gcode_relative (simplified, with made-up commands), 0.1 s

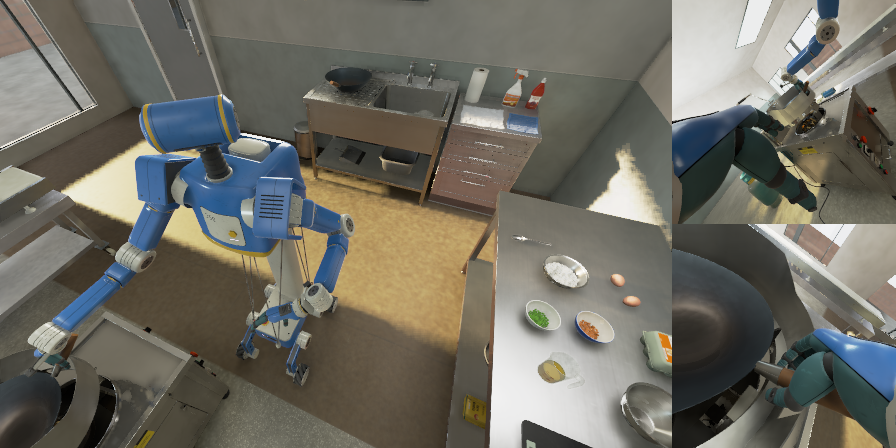R 662 -424 695, 18 8 -98, 9 -99 -7, 29, tips 15 22 124, 21 69 124, 4 63 125. L 295 226 770, 30 -36 -88, -57 67 -47, 96, tips 15 12 123, 21 -106 124, 4 -106 125. Base. Camera 551 602 1724, -61 -26 -75, -37 93 -2

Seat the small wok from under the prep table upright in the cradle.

T1 G91 G1 X0.0 Y0.0 Z0.0 A0.0 B0.0 C0.0 S22.0
